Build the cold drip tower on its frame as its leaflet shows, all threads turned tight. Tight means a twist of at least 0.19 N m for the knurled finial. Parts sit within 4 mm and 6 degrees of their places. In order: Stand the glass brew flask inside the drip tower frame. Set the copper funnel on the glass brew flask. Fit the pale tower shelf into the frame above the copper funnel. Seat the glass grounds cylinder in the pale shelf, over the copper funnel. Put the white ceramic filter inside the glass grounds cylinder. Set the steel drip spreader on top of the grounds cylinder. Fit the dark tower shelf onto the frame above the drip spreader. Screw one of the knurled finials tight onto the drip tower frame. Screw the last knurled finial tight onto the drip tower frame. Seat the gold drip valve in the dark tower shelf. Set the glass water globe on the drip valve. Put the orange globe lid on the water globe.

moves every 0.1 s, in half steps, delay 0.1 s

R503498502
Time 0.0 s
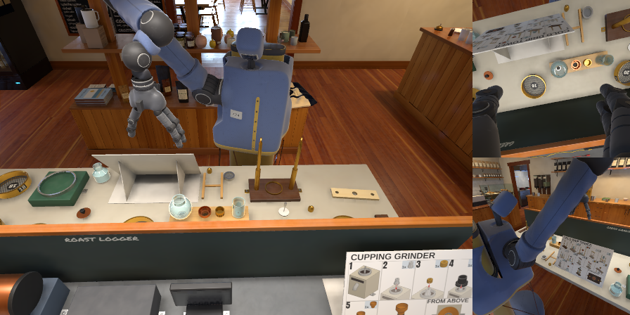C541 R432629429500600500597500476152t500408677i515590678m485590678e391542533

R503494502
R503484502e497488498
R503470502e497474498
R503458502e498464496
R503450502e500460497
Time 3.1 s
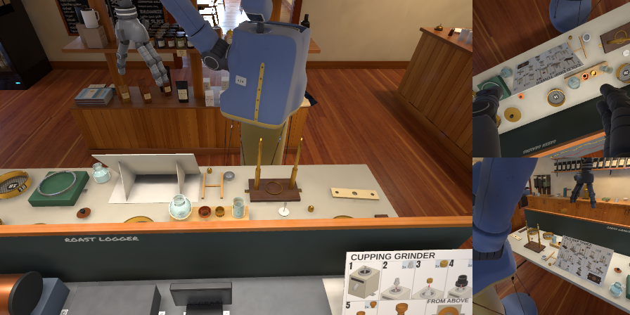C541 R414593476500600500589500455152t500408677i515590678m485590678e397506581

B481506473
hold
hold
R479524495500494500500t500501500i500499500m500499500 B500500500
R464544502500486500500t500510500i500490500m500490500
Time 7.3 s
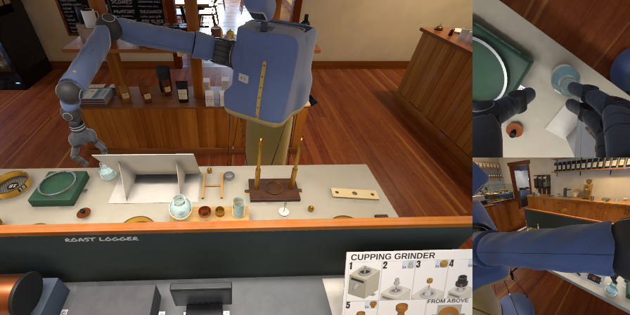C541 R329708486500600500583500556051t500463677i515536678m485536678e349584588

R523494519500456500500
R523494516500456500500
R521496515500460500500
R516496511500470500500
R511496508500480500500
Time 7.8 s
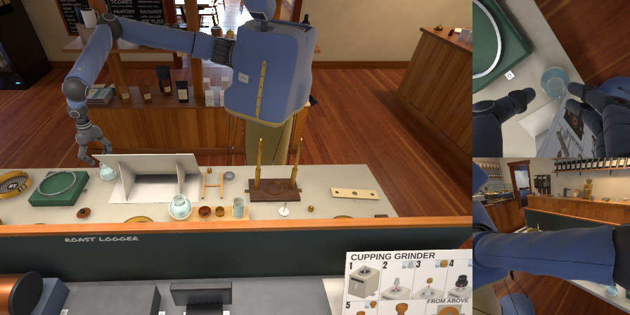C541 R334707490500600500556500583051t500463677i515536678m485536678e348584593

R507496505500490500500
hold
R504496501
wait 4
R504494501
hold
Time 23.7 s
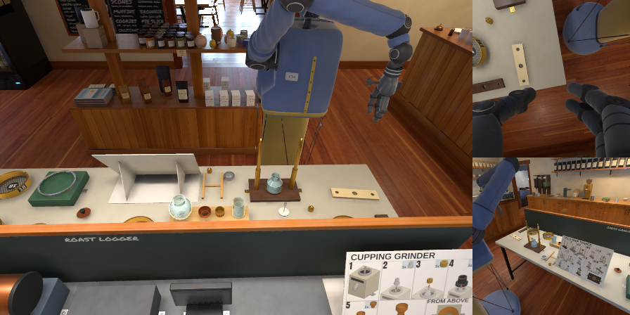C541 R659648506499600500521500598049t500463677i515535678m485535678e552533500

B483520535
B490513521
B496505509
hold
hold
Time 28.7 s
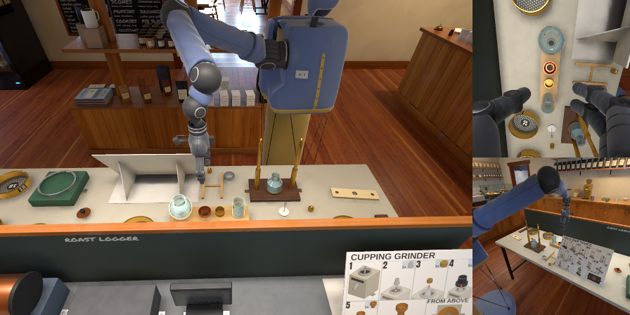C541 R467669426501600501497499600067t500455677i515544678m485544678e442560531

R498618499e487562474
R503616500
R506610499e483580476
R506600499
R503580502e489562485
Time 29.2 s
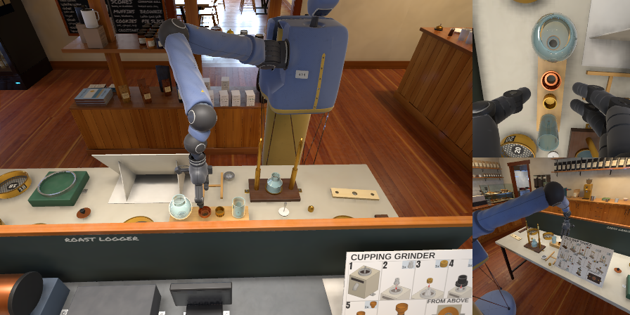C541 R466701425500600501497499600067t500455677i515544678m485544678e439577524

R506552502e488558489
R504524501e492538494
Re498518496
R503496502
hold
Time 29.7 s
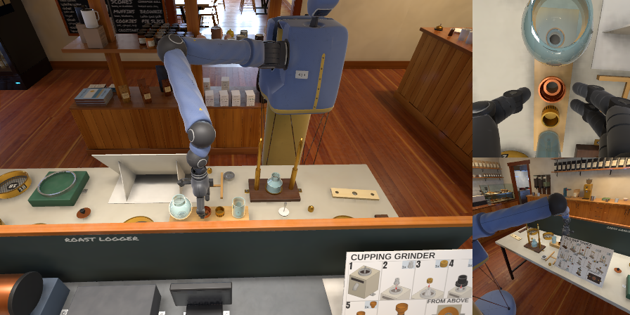C541 R466715425500600500497500600067t500455677i515544678m485544678e436587523

hold
hold
hold
R504494501
hold
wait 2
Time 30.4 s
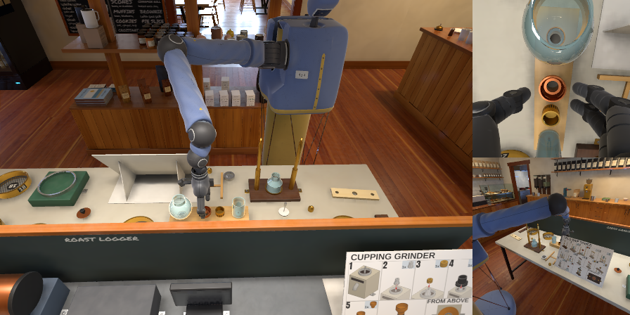C541 R466715425500600500497500600067t500455677i515544678m485544678e436588523

R503516502e497526493
R505536503e491550491
R504542505e490556493
R502532504e493544495
R500514503e497526498
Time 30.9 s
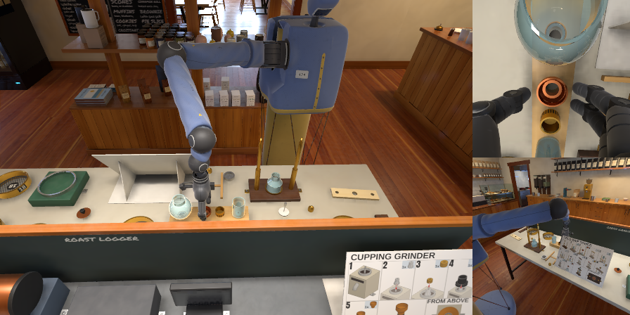C541 R467722425500600500497500600067t500455677i515544678m485544678e435595522

Re500514497
hold
hold
R502498501t500504500i500496500m500496500
Rt500505500i500495500m500495500
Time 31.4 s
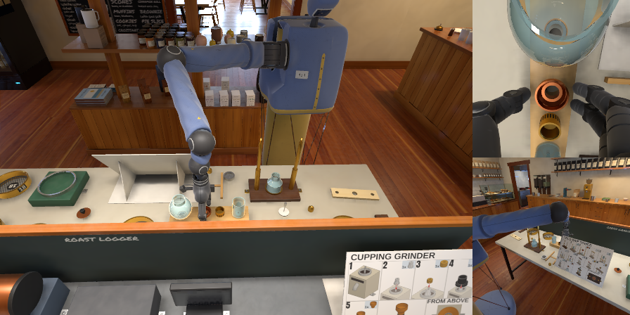C541 R467724425500600500497500600067t500455677i515544678m485544678e434598522

Rt500505500
Rt500505500i500495500m500495500
Rt500505500i500495500m500495500
Rt500505500i500495500m500495500
Rt500506500i500495500m500495500
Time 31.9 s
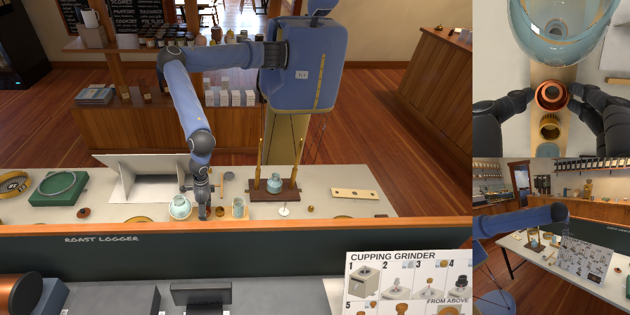C541 R467724425500600500497500600052t500462677i515537678m485537678e434598522

Rt500501500i500495500m500500499
Rt500504498i500497499m500497499
Rt500512497i500492498m500491498
Rt500520494i500487496m500486497
Rt500521494i500485496m500484496
R503492502
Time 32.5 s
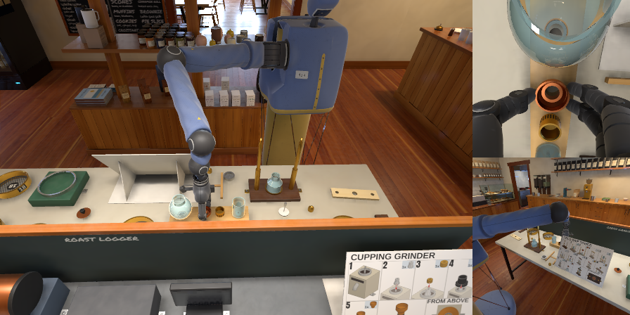C541 R466724425500600500497500600047t500465676i515534678m485535678e434598522

R502474504
R500450503
R503422502500504500500m500484497
R508400506500508500500e500466510
R516386511501512498500e502458511
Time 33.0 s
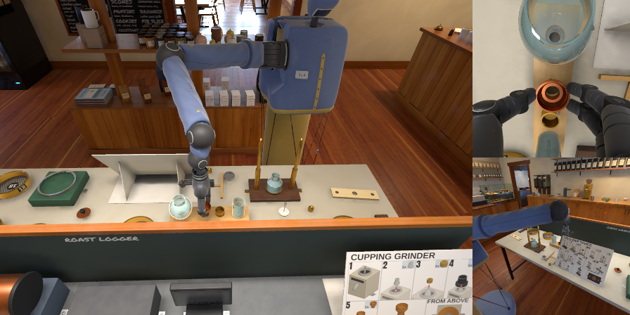C541 R467714425500600500499500600047t500465676i515534678m485535678e433595524

R526380516501514498500e505456511
R539384520502514501500e507460507
R552386527502514501500e510458507
R564396535502516501500e513454506
R573406542503516500500e517444507
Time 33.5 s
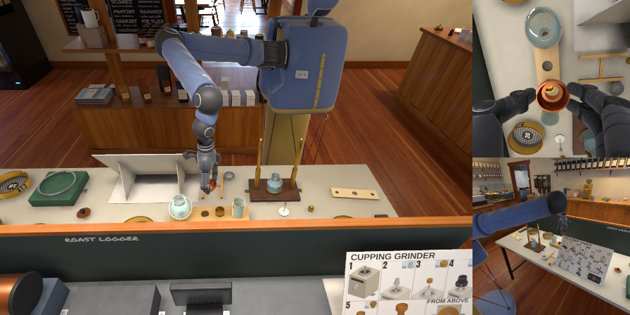C541 R475683429500600499511501599047t500465676i515534678m485535678e433582529

R584416544503514500500e523436506
R590424549503514500500e527436504
R597432553503514500500e525446503
R600436553503514500500e526450501
R597438553503516500500e527454499
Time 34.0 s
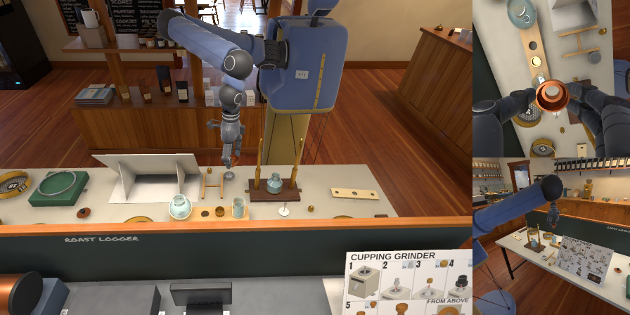C541 R497661442500600499525501597047t500465676i515534678m485535678e438565533

R599436554501516498500e528454498
R600440553501514498500e539436503
R598446552503512500500e554412513
R603460555503514500500e553426508
R606482557501516498500e537462492
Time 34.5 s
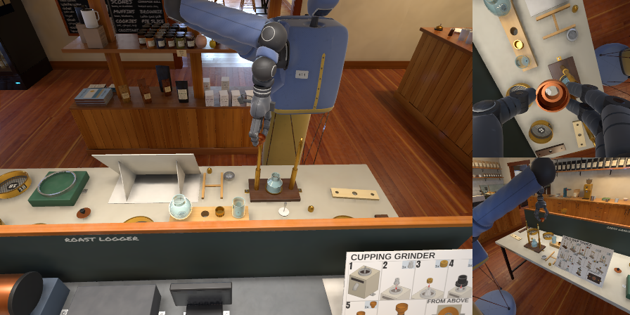C541 R523645456499600499538501592047t500465676i515534678m485535678e449547534

R592528550502514497500e522500472
R573572539502514497500e513526458
R546604525501516498500e504546452
R524618514501514498500e496558451
R511622508501514498500e492564453
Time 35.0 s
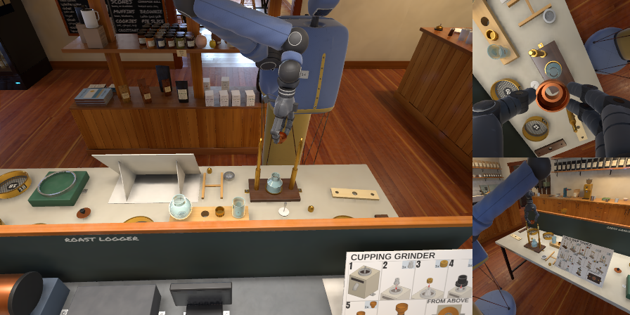C541 R545657467499600500552501586047t500465676i515534678m485535678e457545527

R507622505500516497500e490568454
R505620503500514497500e491570457
R503610502500512497500e493566461
R502584504498508499500e489566470
R502552504498504499500e487552481
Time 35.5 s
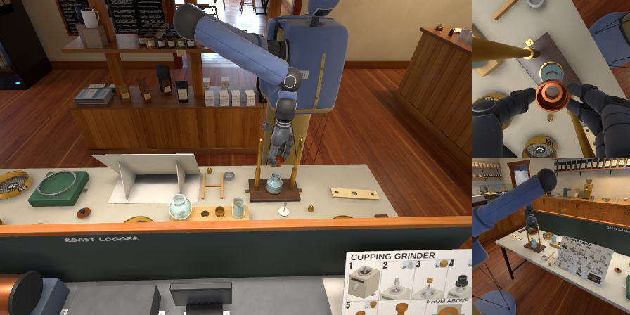C541 R546690468500600500562500578047t500465676i515534678m485535678e457561514

R502526504
R502510504
hold
hold
hold
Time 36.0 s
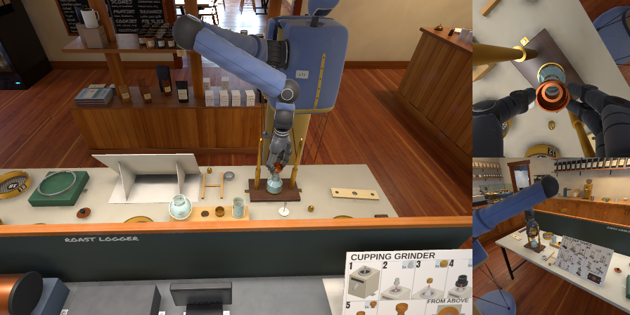C541 R546698468500600500564500577047t500465676i515534678m485535678e456568511

R502500501
R502504501
R502506501
R502506501500502500500
R503508502
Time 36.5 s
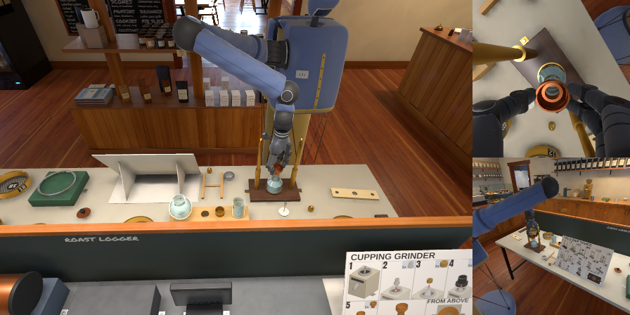C541 R546699468501600500564500577047t500465676i515534678m485535678e456568510

R502508504
R500508503
R502508501
R503508502
R503506502e496520495
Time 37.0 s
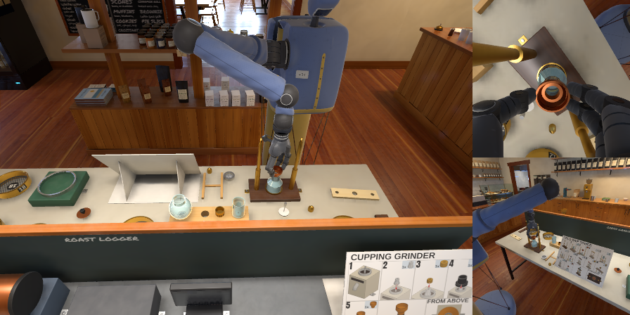C541 R546702468501600500564500576047t500465676i515534678m485535678e456570509

R502506501e491528496
R500508503e488534496
R500508503e493528495
R503506502e498516496
R503506502e497512498
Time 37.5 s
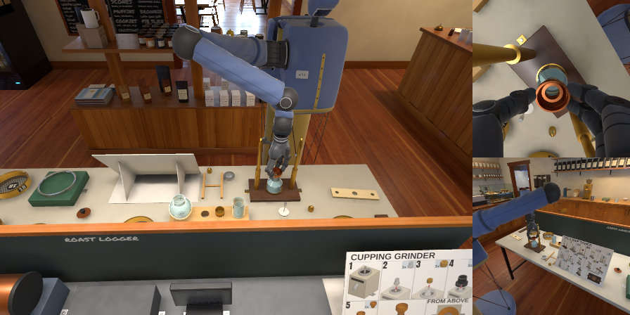C541 R546705468500600500564500576047t500465676i515534678m485535678e455576508

R503504502e500512497
R502502501
hold
R500498503
Rt500519495m500483496
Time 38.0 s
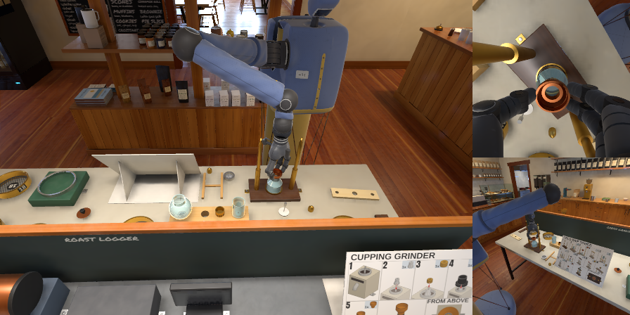C541 R546707468501600500564500576047t500465676i515534678m485535678e455577507

hold
Rt500511498i500492498m500491498
Rt500501500i500499500m500499500
Rt500499500i500501500m500501500
Rt500498500i500503500m500503500
R502484501t500497500i500504500m500504500
R503456502t500493500i500507500m500507500
R502424504499498502500t500490500i500509500m500509500
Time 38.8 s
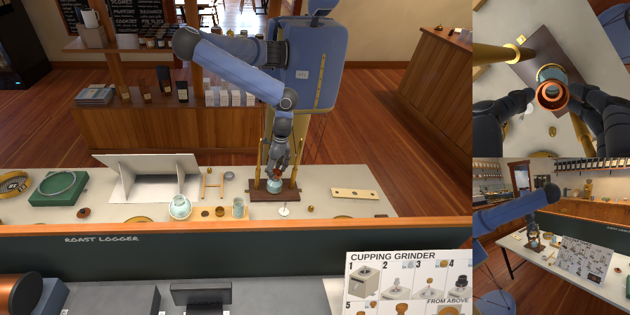C541 R546704468501600500564500576054t500462677i515538678m485539678e455577508

R502398504502494501500t500492500m500506500e497450529
R503384502502490501500e498440535
R503378502500486500500e498442538
R503376502502486501500e499444536
R506378502502488501500e504446532
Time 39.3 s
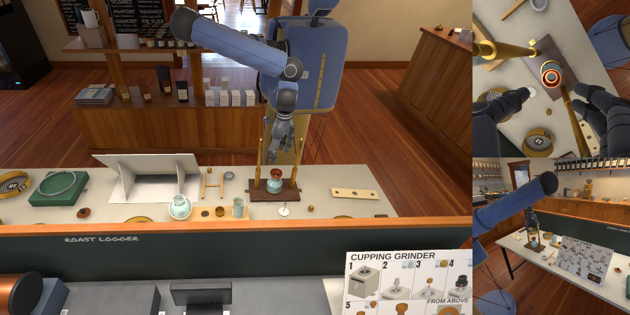C541 R546675468501600500558500582070t500453677i515545678m485545678e453563517

R519382501502488501500e517444524
R542390500502488501500e535442510
R570418498500486503500e561432496
R598468496499486502500e584438478
R611514495500488500500e588468454
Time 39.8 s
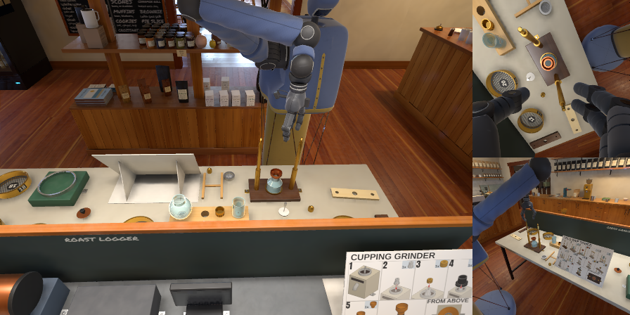C541 R557648467500600500547500588070t500453677i515546678m485545678e462545522

R608546495500488500500e581500437
R601562495500488500500e575520431
R599570498500488497500e575530431
R599570498500488497500e576532433
R599570498500486497500e582536435
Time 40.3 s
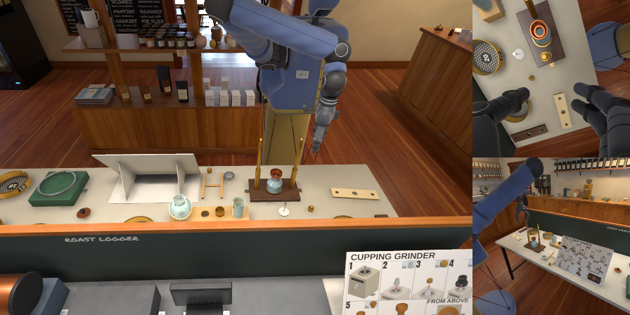C541 R586663466499600501537500593070t500453677i515546678m485545678e487542506

R600570497498486499500e584540439
R600572497498488499500e585544442
R599572498500488497500e589546445
R599572498500488497500e589548450
R598570496498488499500e593550455
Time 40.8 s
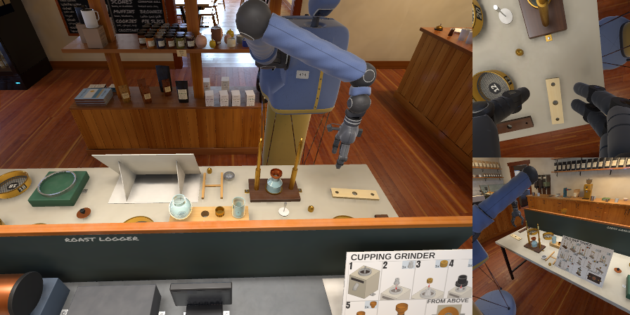C541 R613683465499600501525499597070t500453677i515546678m485545678e514551490

R600572497497488498500e595554459
R600572497500488497500e594554463
R600572497500486497500
R593574497498488499500e586572468
R580576497497488498500e574578471
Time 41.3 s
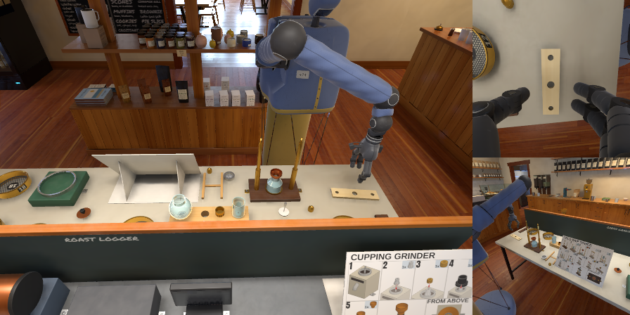C541 R641703463499600501512499599070t500453677i515546678m485545678e542564480

R560572498497490498500
R532556500
R512538501
hold
hold
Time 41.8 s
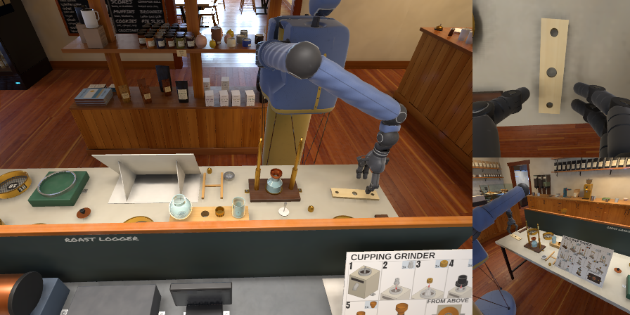C541 R651718463500600500507500600070t500453677i515546678m485545678e556579475

hold
hold
hold
R502500501
R500500503
hold
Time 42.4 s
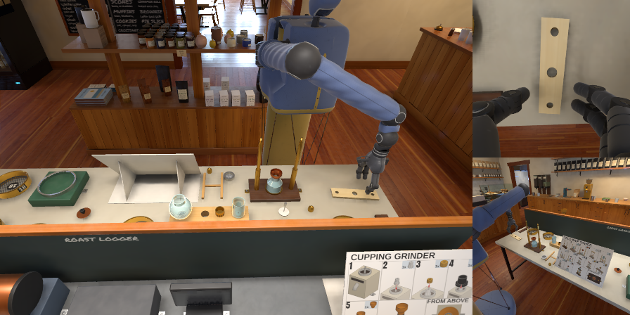C541 R651718463500600500507500600070t500453677i515546678m485545678e556579475

hold
R500522503
R499546502500498500500
R500556500
R500554500500500500500e513538492
R500548503
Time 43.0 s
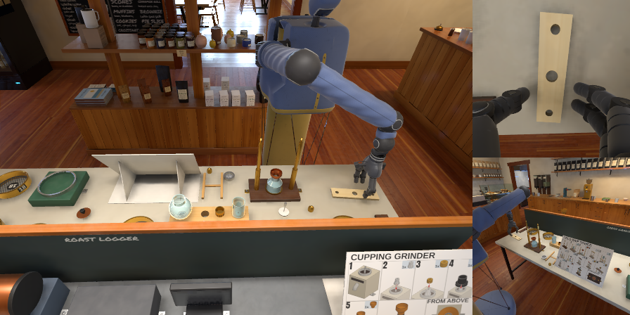C541 R651727463500600500506500600070t500453677i515546678m485545678e557585473

R502536504
R502518501
hold
hold
R500502503t500504500i500496500m500496500
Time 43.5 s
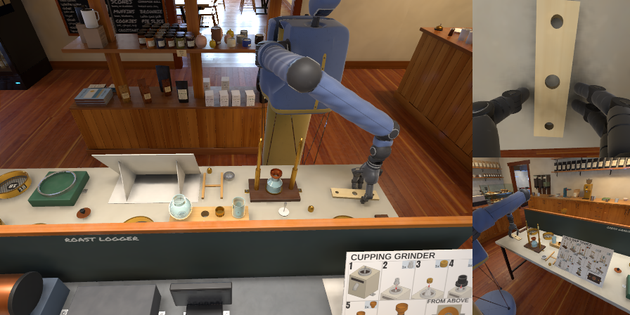C541 R651735463500600500506500600070t500453677i515546678m485545678e559591472

R500504503t500505500i500495500m500495500
hold
R500502503t500505500i500495500m500495500
R500492503t500505500i500495500m500495500
R502478501t500505500m500495500
R502468501t500505500i500495500m500495500
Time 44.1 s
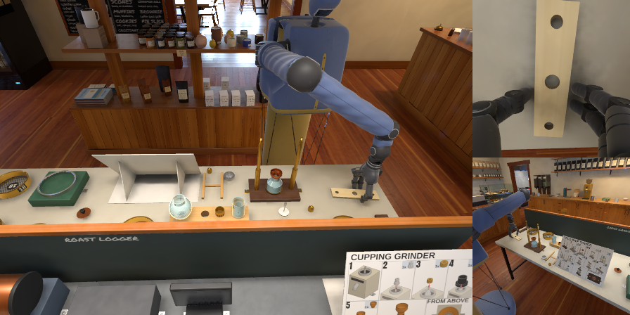C541 R651734463500600500506500600060t500458677i515541678m485541678e558590472

R500466503t500505500i500496500m500495500
R500478503t500505500i500495500m500495500
Rt500505500i500496500m500495500
Rt500505500i500496500m500495500
Rt500505500i500496500m500495500
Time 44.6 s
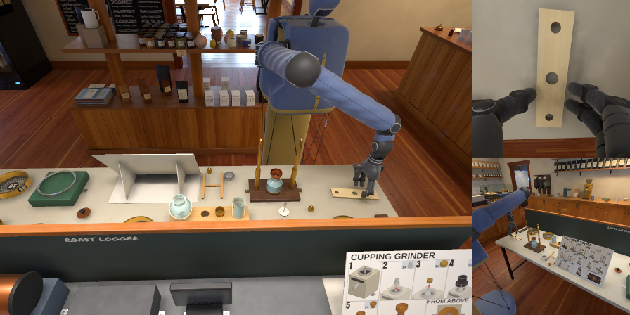C541 R651729463500600500506500600047t500465677i515535678m485534678e557587473

Rt500505500i500496500m500495500
Rt500505500i500496500m500495500
Rt500505500i500496500m500495500
Rt500505500i500496500m500496500
Rt500505500i500496500m500496500
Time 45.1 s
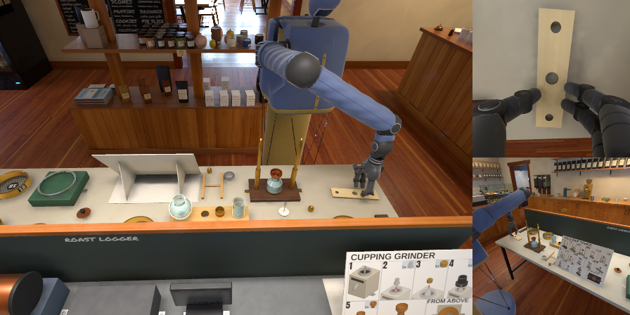C541 R651729463500600500506500600033t500473677i515529678m485527678e557587473

Rt500505500i500496500m500496500
Rt500505500i500496500m500496500
Rt500505500i500496500m500496500
Rt500505500i500496500m500496500
Rt500505500i500496500m500496500
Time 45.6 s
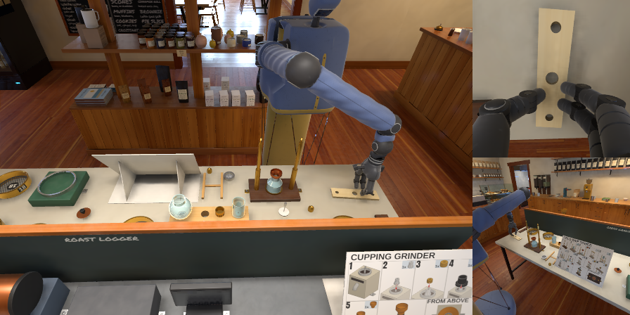C541 R651729463500600500506500600020t500480677i515523678m485521678e557587473

Rt500505500i500496500m500496500
Rt500505500i500496500m500496500
Rt500505500i500496500m500496500
Rt500505500i500496500m500495500
Rt500505500i500496500m500495500
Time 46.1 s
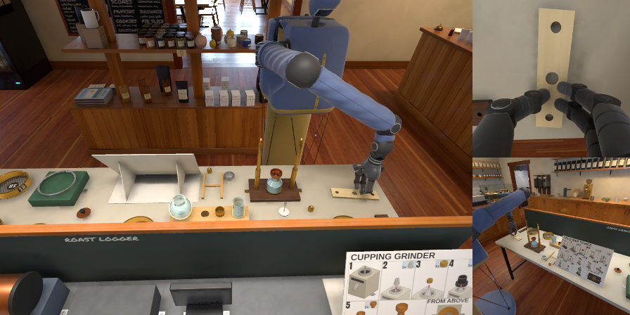C541 R651729463500600500506500600007t500487677i515518678m485515678e557587473

Rt500491500i500502500m500504500
Rt500481500i500511500m500514500
Rt500475500i500520500m500523500
Rt500472500i500526500m500526500
Rt500478500i500522500m500522500
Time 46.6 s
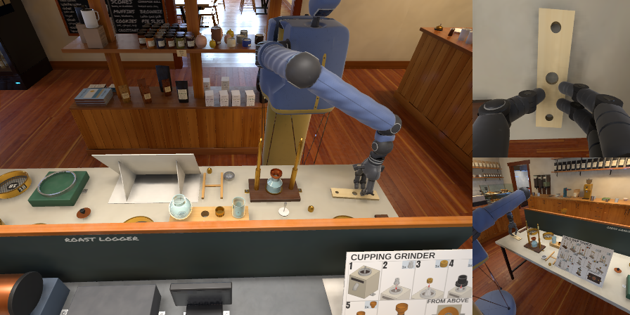C541 R651729463500600500506500600027t500474677i515524678m485523678e557587473

hold
Ri500506500
Rt500498500
hold
hold
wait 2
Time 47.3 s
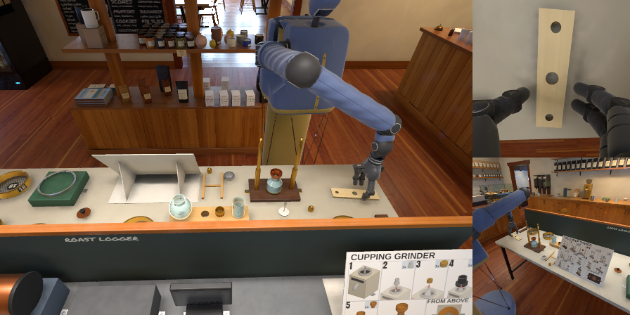C541 R651729463500600500506500600070t500453677i515545678m485545678e557587473

R503500502
R503506502
R502514501
R502520501
R502520501e507514497
R500518503
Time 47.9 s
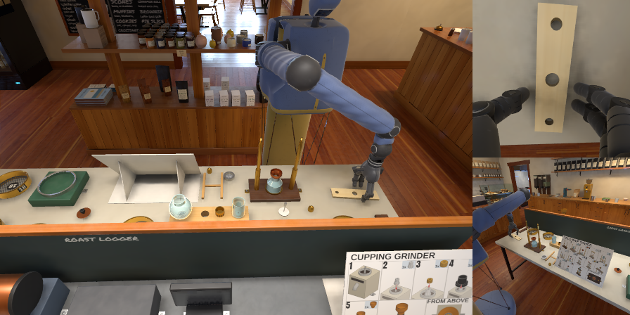C541 R651733463500600500507500600070t500453677i515545678m485545678e558589472

R500514503
R500508503
hold
hold
Rt500505500i500495501m500495501
Ri500495500m500495500
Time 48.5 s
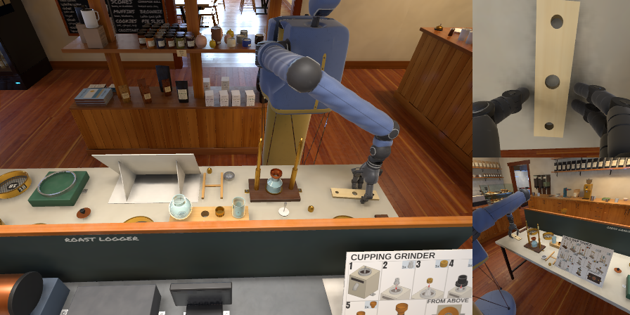C541 R651735463500600500506500600070t500453677i515545678m485545678e559591472

hold
Rt500505500i500495500m500495500
Rt500505500i500495500m500495500
Rt500505500
Rt500505500i500495500m500495500
Rt500506500i500495500m500495500
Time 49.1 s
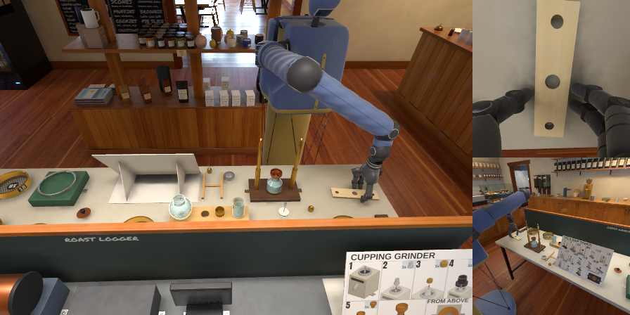C541 R651735463500600500507500600059t500459677i515540678m485540678e559590472

Ri500495500m500495500
Rt500506500i500495500m500495500
Rt500501499i500495500m500499500
Rt500505499i500497500m500497500
Rt500511497i500493498m500492498
Rt500518496i500489498m500488498
R500502503i500488498
R502492504t500517496i500488498m500488498
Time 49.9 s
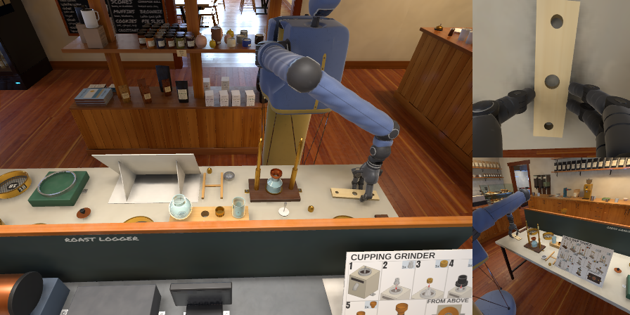C541 R651735463500600500507500600051t500463676i515536678m485536678e559591472

R502480504m500487497
R500468503
R500466503
R502478501
hold
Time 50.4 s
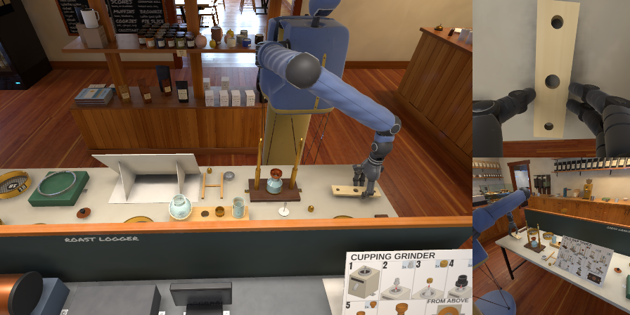C541 R651729463500600500506500600050t500463676i515537678m485536678e557587473

hold
hold
R502470501
R500438503e493460510
R500410503e493440517
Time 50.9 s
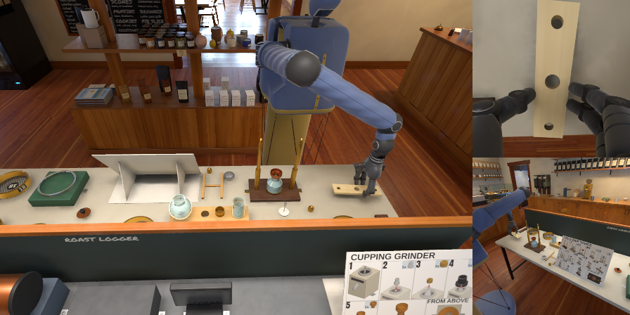C541 R651725462500600500507500600050t500463676i515537678m485536678e557585473

R502392504
R503382502
R502380501
R500382503e489430529
R499382502e489428534
